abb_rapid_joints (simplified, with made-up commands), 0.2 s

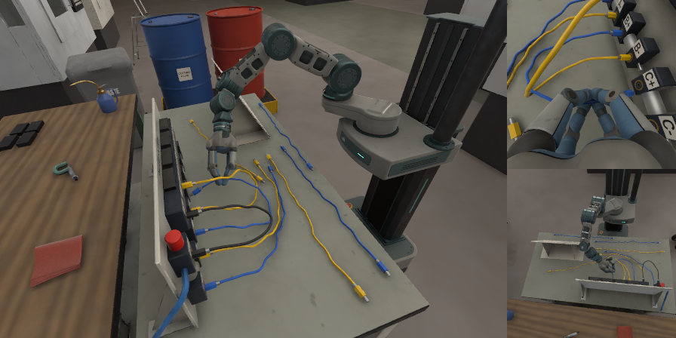R joints 57 -49 54 82 -51 22 67, 656 35 80, 24 69 -68, 75 -58 -32, 0, tips 0 -8 160, 10 0 160, 0 11 159, -11 0 160. Torso joints 583. Base. Camera 693 653 632, -18 -74 -65, -96 28 -6
MoveAbsJ [56.8,-48.6,53.8,82.5,-50.5,21.7,66.6], v10, fine, tool0;
g_MoveTo 0.3;
Set_thumb [0.0,-8.3,159.8];
Set_index [10.3,0.0,160.3];
Set_middle [0.0,10.9,158.7];
Set_ring [-10.7,0.0,159.6];
Set_torso [583.3];
Set_base [0.0,0.0,0.0];

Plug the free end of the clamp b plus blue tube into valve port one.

MoveAbsJ [59.3,-50.7,51.7,86.3,-47.9,18.9,68.8], v80, fine, tool0;
g_MoveTo 0.0;
Set_thumb [0.0,10.4,149.4];
Set_index [-15.0,0.0,145.1];
Set_middle [0.0,-11.1,146.1];
Set_ring [12.6,0.0,145.0];
